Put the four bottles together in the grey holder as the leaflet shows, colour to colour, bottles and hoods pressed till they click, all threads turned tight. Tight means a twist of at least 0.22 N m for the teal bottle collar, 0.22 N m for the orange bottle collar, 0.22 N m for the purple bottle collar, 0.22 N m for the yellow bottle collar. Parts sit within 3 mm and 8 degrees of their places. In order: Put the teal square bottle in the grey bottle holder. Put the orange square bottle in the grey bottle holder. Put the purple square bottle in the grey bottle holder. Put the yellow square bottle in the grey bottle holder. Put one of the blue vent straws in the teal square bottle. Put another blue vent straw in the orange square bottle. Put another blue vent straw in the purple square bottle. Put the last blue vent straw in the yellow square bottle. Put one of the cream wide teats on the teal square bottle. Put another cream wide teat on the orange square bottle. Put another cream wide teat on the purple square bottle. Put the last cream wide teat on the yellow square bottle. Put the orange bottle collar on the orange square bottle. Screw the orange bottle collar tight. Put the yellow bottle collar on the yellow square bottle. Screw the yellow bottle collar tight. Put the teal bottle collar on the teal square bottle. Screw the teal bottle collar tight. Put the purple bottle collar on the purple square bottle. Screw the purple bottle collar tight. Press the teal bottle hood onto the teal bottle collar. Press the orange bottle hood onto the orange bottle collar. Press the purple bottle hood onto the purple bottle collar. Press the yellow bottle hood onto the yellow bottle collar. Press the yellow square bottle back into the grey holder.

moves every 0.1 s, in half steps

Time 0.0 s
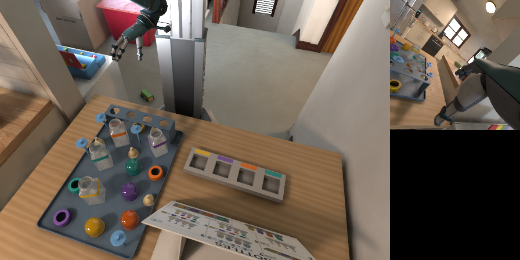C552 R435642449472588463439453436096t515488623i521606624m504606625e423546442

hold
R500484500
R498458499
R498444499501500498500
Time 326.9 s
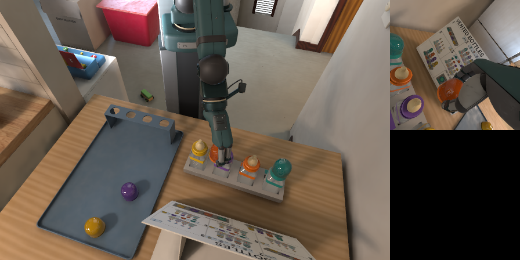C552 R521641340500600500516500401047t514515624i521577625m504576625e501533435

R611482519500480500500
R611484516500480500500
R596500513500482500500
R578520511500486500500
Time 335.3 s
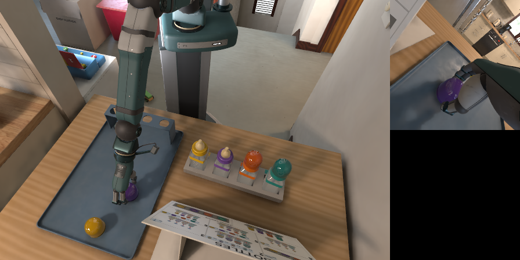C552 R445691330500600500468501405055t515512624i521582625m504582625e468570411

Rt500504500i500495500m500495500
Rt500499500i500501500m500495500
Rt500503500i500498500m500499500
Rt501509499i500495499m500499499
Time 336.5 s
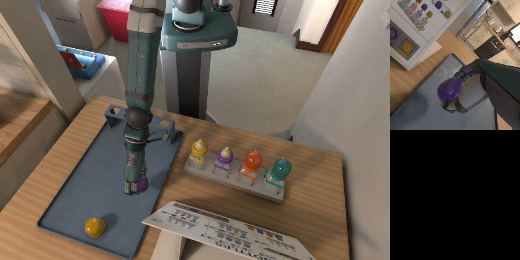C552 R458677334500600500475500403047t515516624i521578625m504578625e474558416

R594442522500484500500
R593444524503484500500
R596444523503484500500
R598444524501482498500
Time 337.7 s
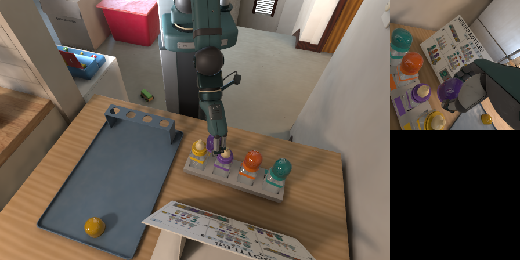C552 R518641350500600500515500401047t515516624i521578625m504578625e500529441

R567496515501488498500
R545518509503492500500
R525530506
R510522502500498500500
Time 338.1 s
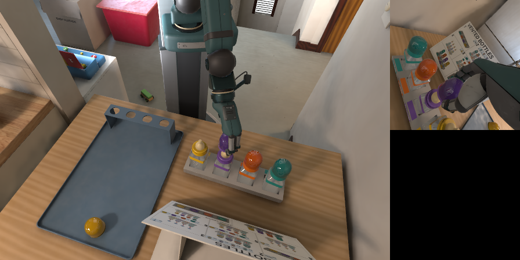C552 R526645351500600501520501402047t515516624i521578625m504578625e504530440

R503508502
hold
hold
R502518501500502497500
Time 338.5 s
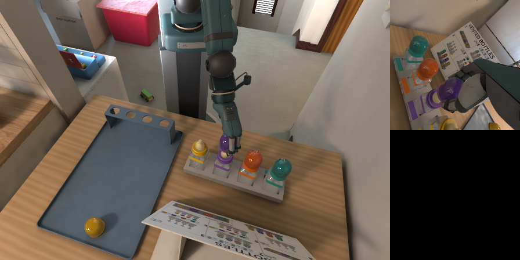C552 R526646352500600500520500402047t515516624i521578625m504578625e504530439

R502538504500504497500
R500548503
R499552502
R500544500
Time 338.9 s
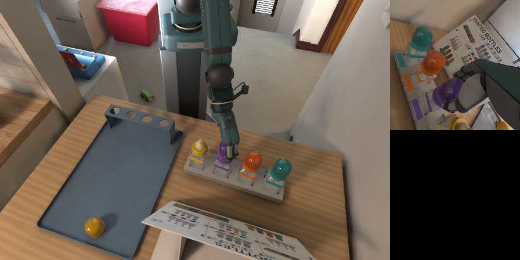C552 R527657352501600501519500402049t515515625i521578625m504578625e505535434

R500530500498500499500
R500514500
hold
hold
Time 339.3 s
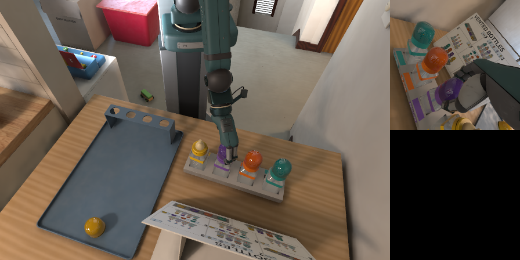C552 R527659352502600500519500402049t514514625i521579625m504579625e506537432

R500510500t501518497i499489499m501494499
R500520500t502530493i499481497m501490498
R499522502t504539488i499475494m501486497
R499526502t504540488i499474494
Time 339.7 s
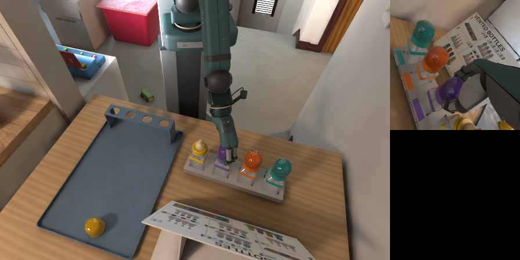C552 R527661352502600499519499402048t514515624i522578625m504578625e506537431

R502524501
hold
R502516501
R502510501
R502508501
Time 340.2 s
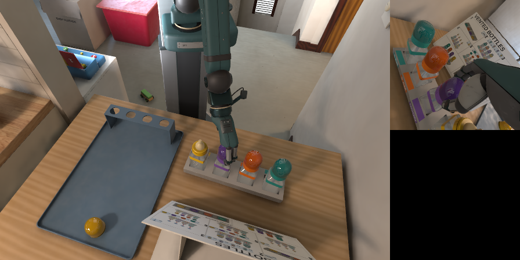C552 R527660352502600499519499402048t514515624i522578625m504578625e506537431

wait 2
R502506501
R500504500
R500500500
R502496501
hold
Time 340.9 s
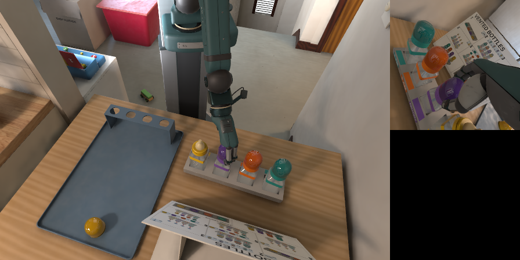C552 R527660352502600500519500402048t514515624i522578625m504579625e506537431

hold
Rt503530493i499480496m500489497
Rt501510499i500493499m500496499
Rt500499500i500501500m500501500
Rt500497500i500503500m500503500
Rt500496500i500505500m500505500
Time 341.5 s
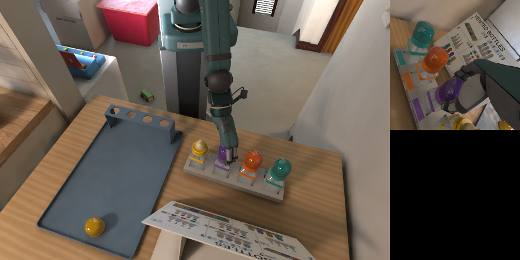C552 R527660352502600500519500402054t514512624i522581625m504581626e506537431

R500498500t501493500i500507500m501507500
Rt501496500i499504500m500503500
Rt501499500i499500500m500500499
R500496500t500497500i500502500m500503500
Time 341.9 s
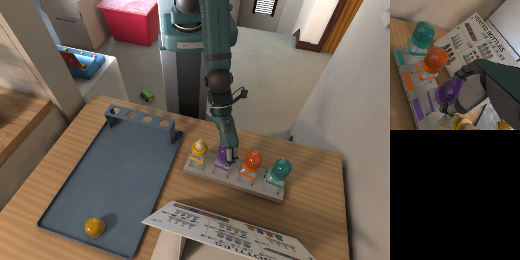C552 R527660352502600500519500402062t515508624i521585625m504585625e506537431

R500474500m500503500
R497454500i500503500
R486450495500504500500t500499500
R470462487500506500500
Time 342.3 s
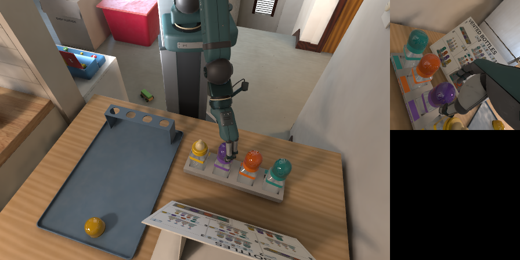C552 R525650351502600500517499401068t515505624i521588625m504588625e504533436

R450482475500512500500
R429500465498516499500
R415514458498520499500
R406520456498520499500
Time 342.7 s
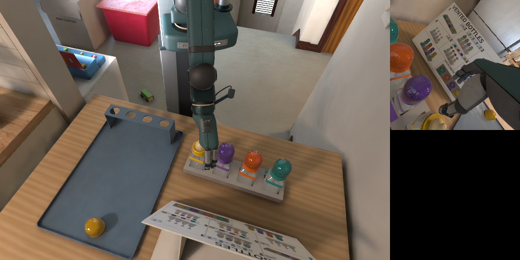C552 R509651343503600499504499400068t515505624i521588625m504588625e499534433

R404520455498520499500
R403520454497520498500
R402520456496520499500
R403520457496520499500
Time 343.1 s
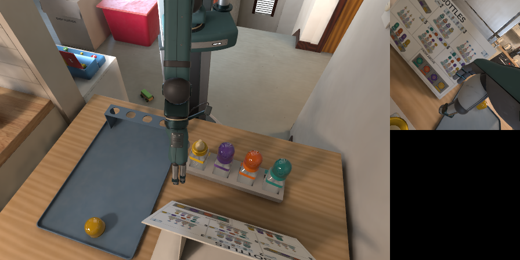C552 R489656333504600497489497401068t515505624i521588625m504588625e491540426

R403520457496520499500
R403520457496518499500
R403520457496518499500
R402520456496518499500
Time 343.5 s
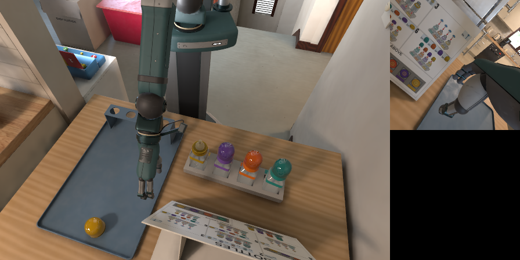C552 R468660323504600494475495403068t515505624i521588625m504588625e482549420

R403520457496516499500
R405520458494516501500
R406520456494516501500
R406520456496514499500
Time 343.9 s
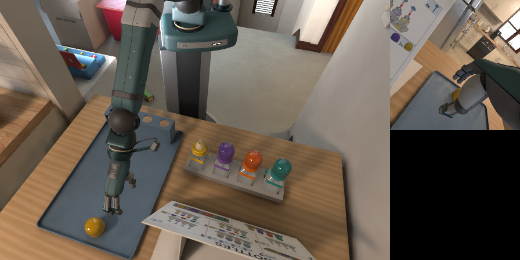C552 R448665313504599490463493407068t515505624i521588625m504588625e473560415

R406520456496514499500
R406520456494514501500
R411522460494512501500
R421526462497510500500
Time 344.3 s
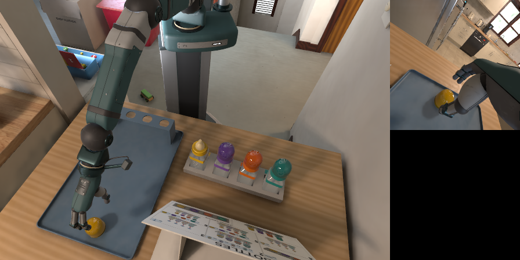C552 R428669304504599488454491411068t515505624i521588625m504588625e465576410

R447532475497506500500
R472534488
R489520495
hold
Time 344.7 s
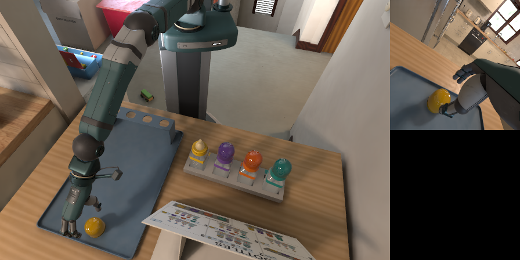C552 R422675301503599487453490412068t515505624i521588625m504588625e462588409

R500500500
hold
R500502500
R500520500
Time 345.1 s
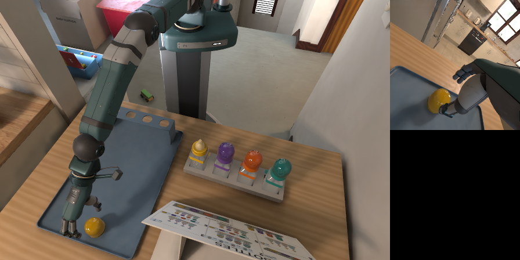C552 R422676301503599487453490412068t515505624i521588625m504588625e462588409

R500538500
R500554500
R500560500t500505500i500495500m500495500
R499552502
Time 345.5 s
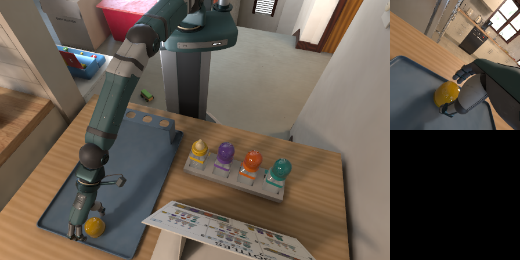C552 R422687301503599487453490412064t515507625i521586625m504586625e461598408

R499536502i500495500m500495500
R500518500t500504500i500495500m500495500
R500506500t500504500i500495500m500495500
Rt500504500i500495500m500495500
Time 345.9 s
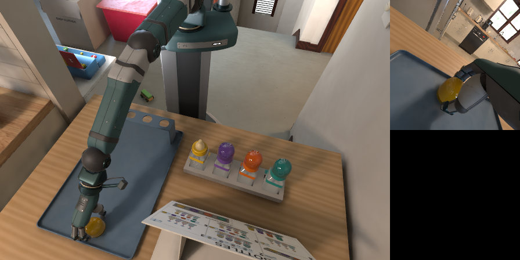C552 R422691301503599487453490412053t515512625i521580626m504580625e461602408

Rt500504500i500499500m500495500
R500500500t500499500m500499500
R500500500500500500500t500505500i500497500
Rt501510499i500493499m500498499
Rt501514499i500491499m500496499
R502496501
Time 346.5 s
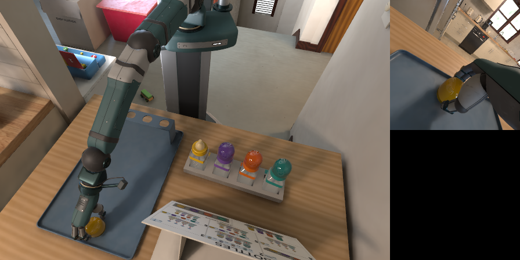C552 R422691301503599487453490412050t515513624i521578625m504578625e461602408

R505472503t501514498i499490499m500494499
R513446509
R533430523500498500500t500513498
R552430537500494500500
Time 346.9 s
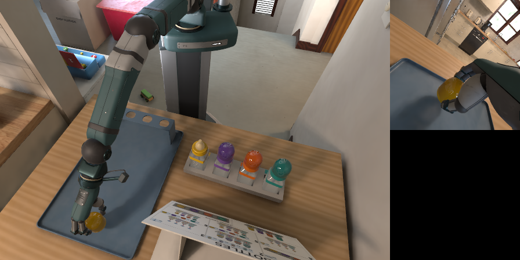C552 R426681304503599486454489412048t515514624i521577625m504577625e463587408

R569438548500492500500
R579450555503492500500
R585456560503490500500
R588460559503490500500
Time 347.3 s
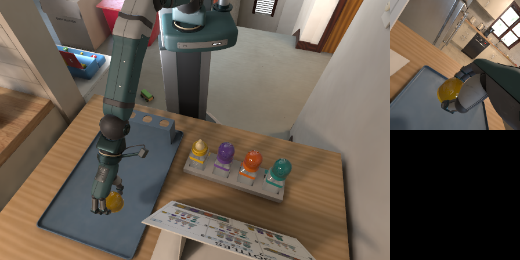C552 R442669315503599486459489409047t515515624i521577625m504576625e470563414

R588462559503490500500
R588464559501488498500
R588464559503488500500
R589462557503488500500
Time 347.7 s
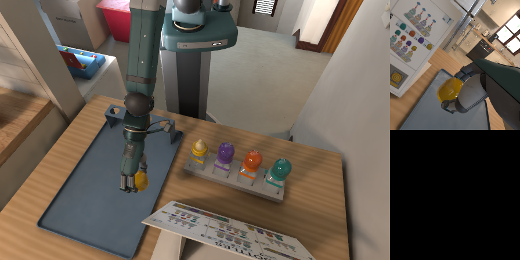C552 R461661329504599487467489406047t515515624i521577625m504576625e478547422

R589462557501486498500
R589462557501486498500
R589462557503486500500
R589462557503484500500
